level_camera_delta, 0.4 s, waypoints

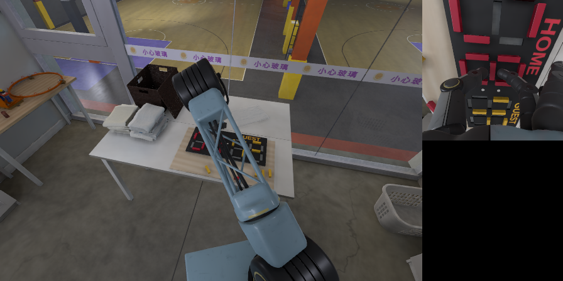R 24 873 820, 1 100 1, 22 -1 98, 20, tips 0 -23 176, 30 121 161, 0 20 178, -30 119 162. Camera 928, 0 73 68, 100 0 0

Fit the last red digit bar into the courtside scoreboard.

R529473441499495501501t500500500i500504496m500501500r500505497
